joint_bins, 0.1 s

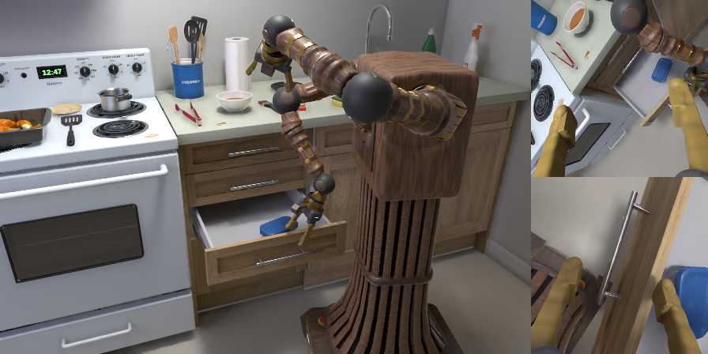R joints 81 -4 30 107 32 61 124, 326 -63 134, 41 -2 -91, 35 -92 18, 79. L joints 114 44 95 106 130 60 -52, 422 37 695, 5 -74 -67, -89 27 -37, 100. Torso joints 351. Camera 506 1236 969, -5 -90 -43, -100 6 -1

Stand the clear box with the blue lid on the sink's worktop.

136 137 125 133 125 114 121 255 128 128 128 128 128 128 128 255 128
